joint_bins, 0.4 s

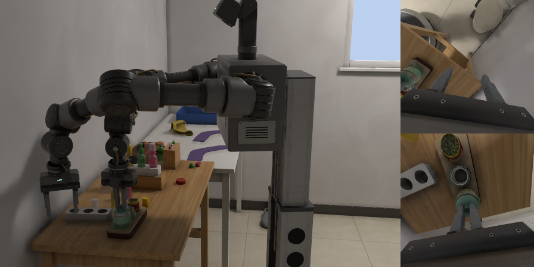R joints 89 -15 -112 71 -69 6 104, 481 82 106, 0 0 -100, -96 27 0, 12. L joints 98 14 -127 65 -61 21 69, 641 220 151, 0 0 -100, 97 25 0, 68. Torso joints 826. Camera 309 1539 733, -6 -96 -26, -100 7 0

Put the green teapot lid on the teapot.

127 128 127 128 129 127 127 0 128 128 128 128 128 128 128 157 128
